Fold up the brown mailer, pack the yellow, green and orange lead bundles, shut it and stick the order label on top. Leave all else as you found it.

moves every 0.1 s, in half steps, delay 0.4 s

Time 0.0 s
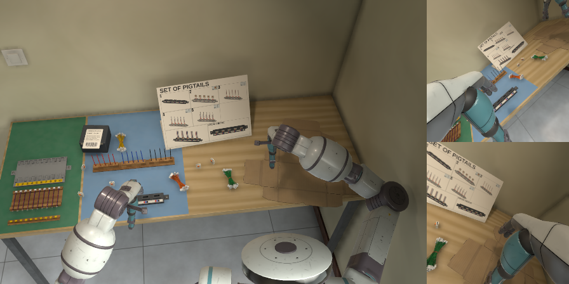C551 R566846525499600500509500600119t521486652i530630654m506630655e664834458 L433841455500600501491501400119t521514652i530370654m506370654e381861357

hold
B500501500
B500504499
B499508497
B499512495
B499515494
B498519494
B498522492
B498525491
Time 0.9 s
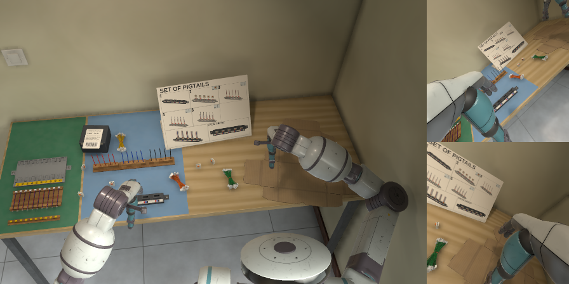C551 R566846525499600500509500600119t521486652i530630654m506630655e663834458 L432841455500600501491501400119t521514652i530370654m506370654e380861358

B498528490
B498531489
B497533488
B497535487
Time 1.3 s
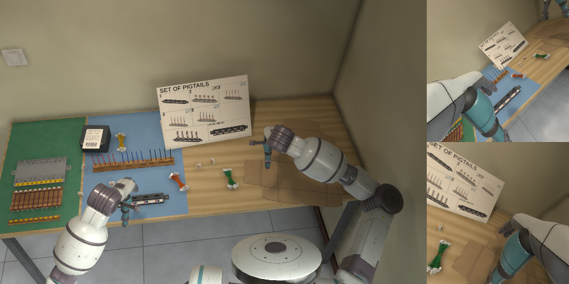C551 R562846525499600500511500599119t521486652i530630654m506630655e657834455 L427841457500600501489501401119t521514652i530370654m506370654e372861361

B497536487
B497538486
B497538486
B497539486
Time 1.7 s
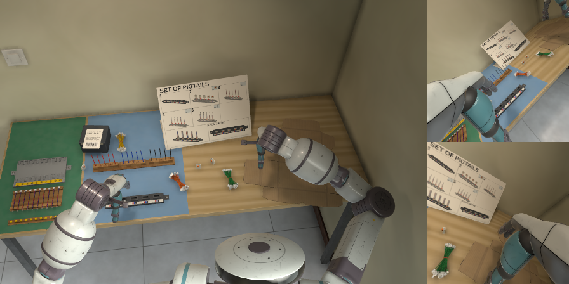C551 R555846524499600501514500599119t521486652i530630654m506630655e648834452 L418841462500600501485501401119t521514652i530370654m506370654e360861367

B497539486
B497538486
B498537487
B498537487
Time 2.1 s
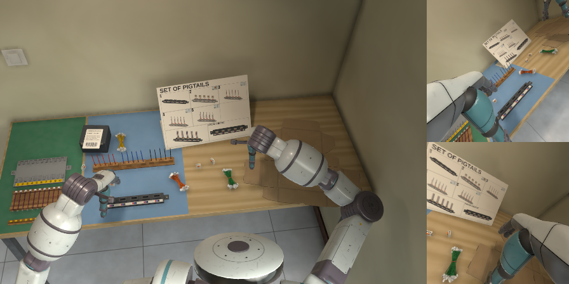C551 R545846524500600501519500598119t521486652i530630654m506630655e634834447 L406841468501600501481501402119t521514652i530370654m506370654e342861377

B497535487
B497533488
B497531489
B498529490
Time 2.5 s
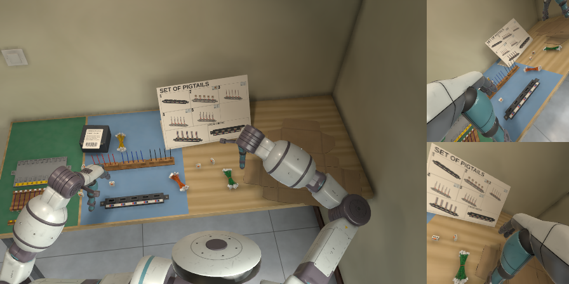C551 R537846524500600501523499597119t521486652i530630654m506630655e622834444 L395841474501600501477501403119t521514652i530370654m506370654e328861386

B498526491
B498522492
B498519493
B499515494
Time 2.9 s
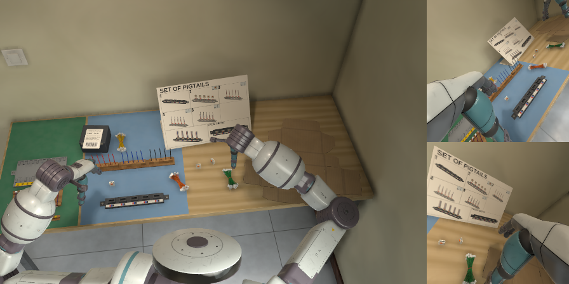C551 R529846525500600501526499596119t521486652i530630654m506630655e612834441 L386841479501600501473501404119t521514652i530370654m506370654e316861393

B499512496
B500508497
B500504498
hold
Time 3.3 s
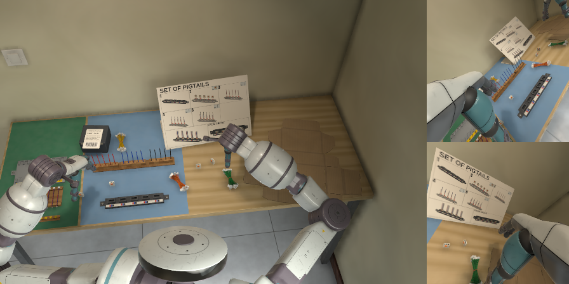C551 R524846525500600501529500596119t521486652i530630654m506630655e606834440 L380841483501600501471501404119t521514652i530370654m506370654e309861398

hold
hold
hold
hold
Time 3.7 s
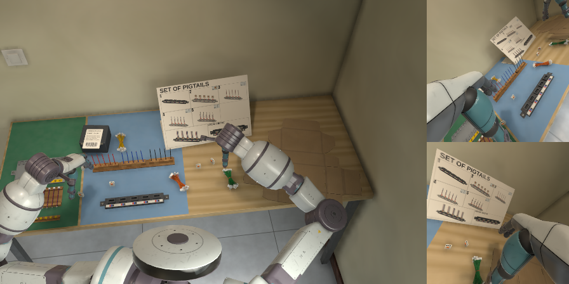C551 R523846526500600501529500596119t521486652i530630654m506630655e604834440 L378841485501600501470501404119t521514652i530370654m506370654e307861400

R500498500 L500498500
R500490500e500484496 L500490498e502498504
R500478498e502470494 L500480498e504492508
R500468498e500458490 L500472500e502480506
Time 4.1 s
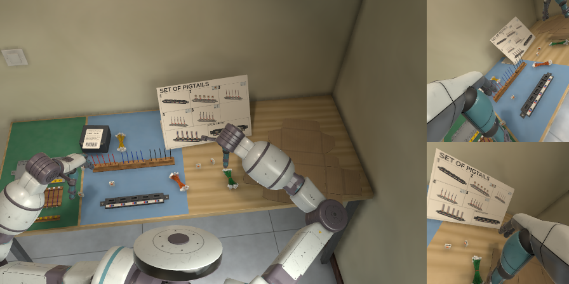C551 R523846526500600501529500596119t521486652i530630654m506630655e604834439 L378841485501600501470501404119t521514652i530370654m506370654e307861400

R500466498e500454490 L500466500e502472506
R500456500e498444490 L500456500e502464506
R500450500e498442490 L500450498500500500500e500458506
R500442500502500500500e498438490 L500442500e500452510
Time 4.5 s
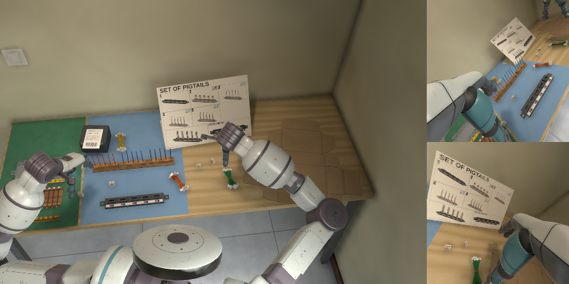C551 R523843526500600501529499596119t521486652i530630654m506630655e604831439 L378838484501600501470501405119t521514652i530370654m506370654e307860401

R500446500e498444492 L500448500e500454508
R502454500e498450492 L500454500e500460504
R500458500e498452492 L500460500e500462502
R500458500e498452494 L500458500e500462502
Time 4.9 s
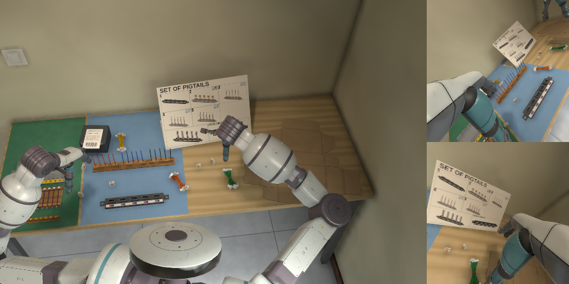C551 R523832525500600501529499596119t521486652i530630654m506630655e604816436 L378827484501600501470501404119t521514652i530370654m506370654e308849403

R500456500e496454494 L500456500e500460504
R500456500e498452494 L500454500502500500500e500460504
R500462500e498456494 L500462500e500466502
R500468500e498464494 L500468500e500470502
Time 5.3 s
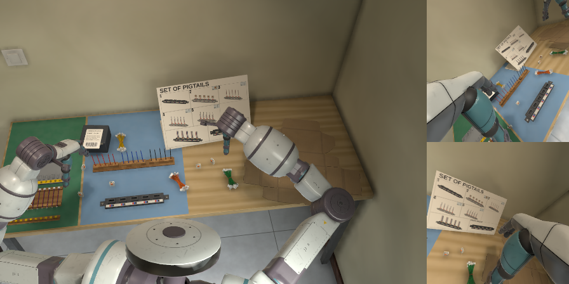C551 R523823525500600501529499596119t521486652i530630654m506630655e603807435 L378818484501600501470501404119t521514652i530370654m506370654e308843404

R500468500e498466496 L500470502e502470502
R500462500e498458494 L500462502e502464502
R500454500e498450494 L500456500e500458502
R500456500e498452494 L500456498e500460502
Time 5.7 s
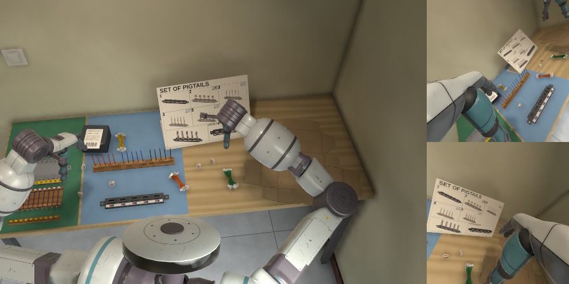C551 R523814525500600501529499596119t521486652i530630654m506630655e603797434 L378809484501600502470502405119t521514652i530370654m506370654e308834405

R500462500e498456494 L500462498e502464502
R500460500e498454492 L500460500e502462502
R500458500e498452492 L500458500e500460500
R500458500e496452492 L502458500e500460500
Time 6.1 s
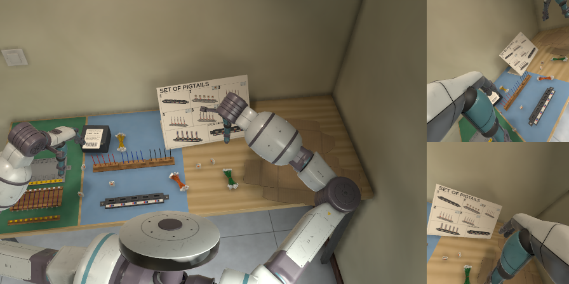C551 R523805525500600501529499596119t521486652i530630654m506630655e602788433 L378801484501600502470502405119t521514652i530370654m506370654e308826405

R500454498e496448490 L500454500e500458500
R500454498e496444488 L500456500e500456498
R500454500e496444488 L500456500e500456498
R500458500e494448488 L500458500e500460498
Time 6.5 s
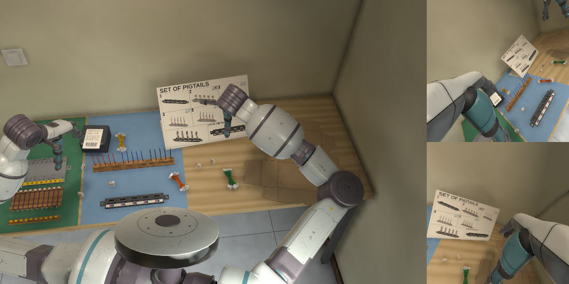C551 R523796525500600501529499596119t521486652i530630654m506630655e602778431 L378792484501600502470502404119t521514652i530370654m506370654e308818406

R500462500e495448486 L500460500e502460498
R500472502e495450484 L500468500e502466494
R500482502e495460486 L500478502e502472492
Re496478492 L502490502498500500500e502486498
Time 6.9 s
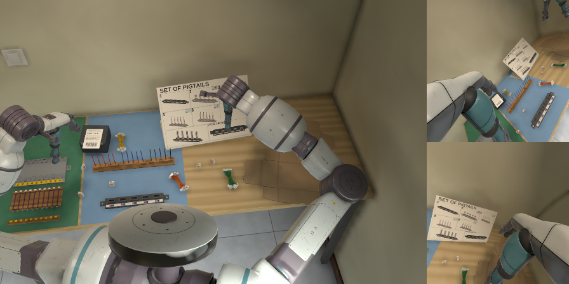C551 R523786525500600501529499596119t521486652i530630654m506630655e601766429 L378783484501600501470502405119t521514652i530370654m506370654e308808406

R500504502498500500500 L502500502
R502504502
R500498502 L500498502
hold
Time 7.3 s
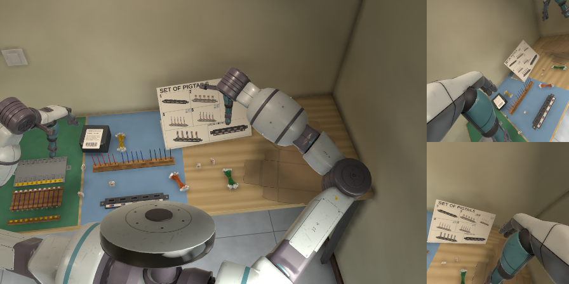C551 R523780525500600501529499596119t521486652i530630654m506630655e599756426 L378775484501600502470502404119t521514652i530370654m506370654e308801404

hold
hold
R498498500500500502500
R494500500500500504500
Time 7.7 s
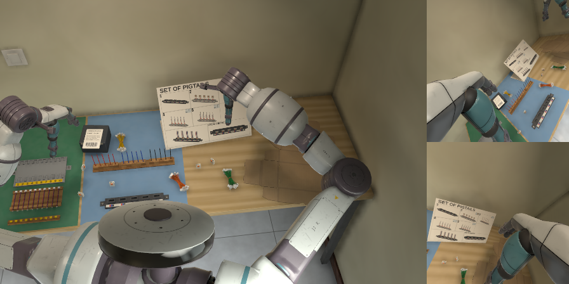C551 R523781526500600500529500596119t521486652i530630654m506630655e599756426 L378776485501600500470500404119t521514652i530370654m506370654e309800405

R488504500500502510500e502502498
R482506499499502516500e504504496
R476506497497502520500e504506496
R468508497497504526500e504514498
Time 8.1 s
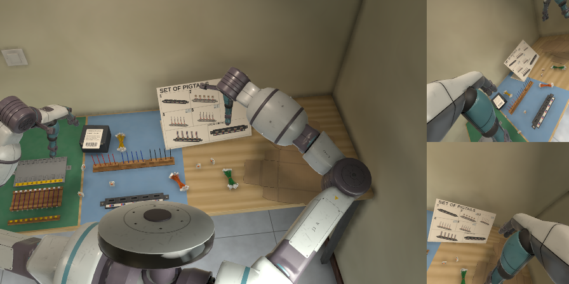C551 R523781526499600500529500596119t521486652i530630654m506630655e599756426 L378776484501600501470501404119t521514652i530370654m506370654e309800405

R462508497495504532500e504518498
R456508496493506538500e506520496
R452502496492508542500e506522496
R448500494490510548500e508526496
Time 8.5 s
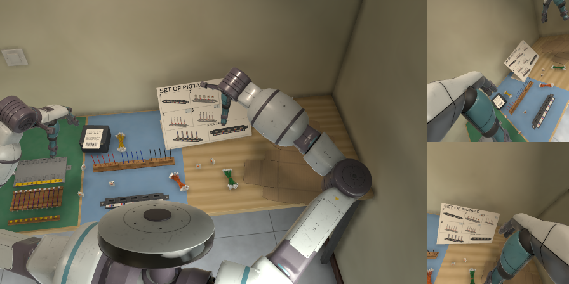C551 R518782525487599499531505595119t521486652i530630654m506630655e600758425 L378776485501600501470501404119t521514652i530370654m506370654e309800405

R444494492488512554500e510528494
R442486492484514557500e508532494
R442476494480516563500e508534492
R446466496477518569500e510534490
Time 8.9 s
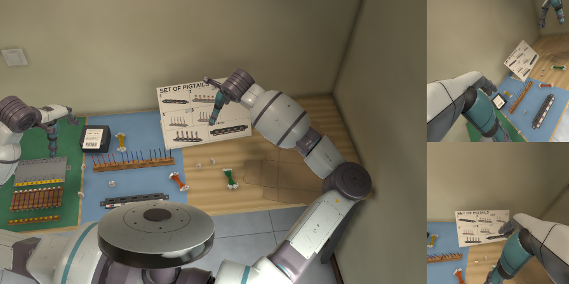C551 R508784525463593496532517593119t521486652i530630654m506630655e600761425 L378776485501600501470501404119t521514652i530370654m506370654e309800405

R452460498471522571500e510538488
R462448501467524575500e510542488
R474436505463526579500e513542486
R487434514457526582500e513546484
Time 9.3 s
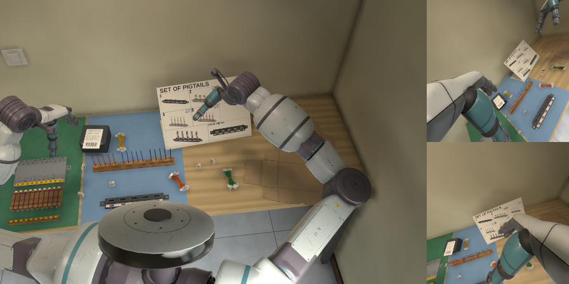C551 R494779523428569492529540587119t521486652i530630654m506630655e602767424 L378775485501600501470501404119t521514652i530370654m506370654e309800405

R503426522453526586500e511546484
R521426529449526588500e511548482
R541430538443526588500e511550480
R560434546439526592500e509548480
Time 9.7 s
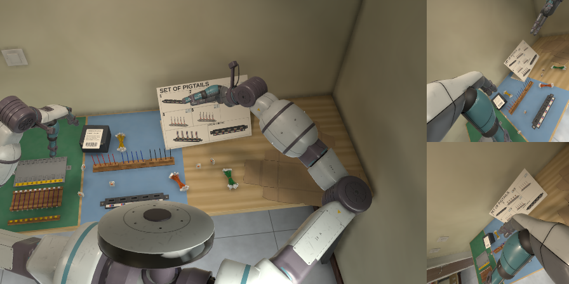C551 R484767523402519497512571570119t521486652i530630654m506630654e604775422 L378776485501600500470501404119t521514652i530370654m506370654e309800405

R578446553437524594500e509550478
R594462557435522594500e507552478
R604478560432520596500e505552480
R608496560432518596500e503550480
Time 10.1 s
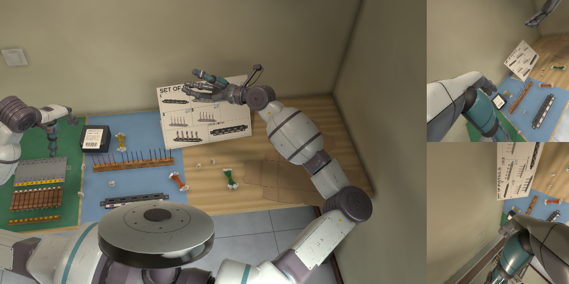C551 R490746532415454525464586536119t521486652i530630654m506630654e607786417 L378775485501600501470501404119t521514652i530370654m506370654e309800405

R608518558434514596500e501550482
R602530552439512594500
R590544543439510592500
R573550533441506588500
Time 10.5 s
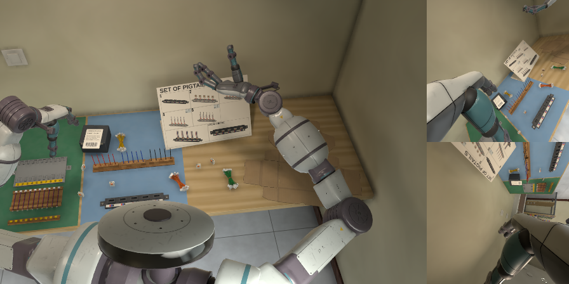C551 R510738544458432560421560512119t521486652i530630654m506630654e608793414 L378775485501600501470501404119t521514652i530370654m506370654e309800405

R557550522445502586500
R548546512449498588500
R544542506449498588500e484552491
R558546502449502586500e482552489
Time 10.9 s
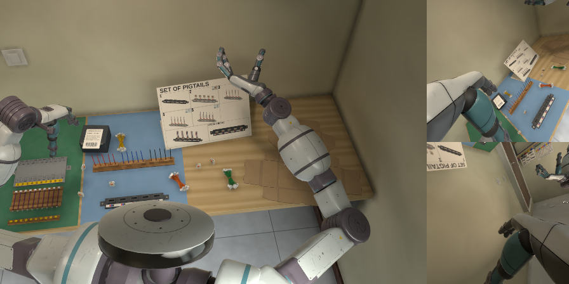C551 R536747557509462592401489506119t521486652i530630654m506630654e608804410 L378776485501600501470501404119t521514652i530370654m506370654e309800405

R576562503449512576500e487548485
R588576503452520560500e491542484
R590590499452524544500e493536484
R588594493455526532500e495528486
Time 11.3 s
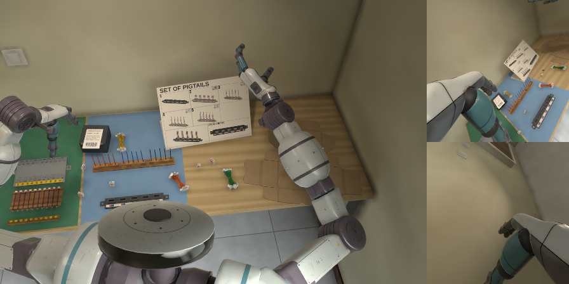C551 R547759560517511598427435520119t521486652i530630654m506630654e605813408 L378776485501600501470501404119t521514652i530370654m506370654e309800405

R583596487457526526500e497524486
R575600481457526522500e497522486
R567594472459524521500e498518488
R559588466461522519500e500514488
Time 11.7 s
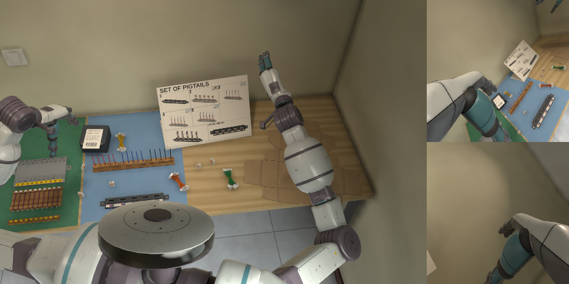C551 R563775559516548586460423550119t521486652i530630654m506630654e604819405 L378776485501600501470501404119t521514652i530370654m506370654e309800405

R553584464461520519500e500514490
R545574462463520517500e498510492
R540570459467518515500e498510492
R534560459469516515500e500510490
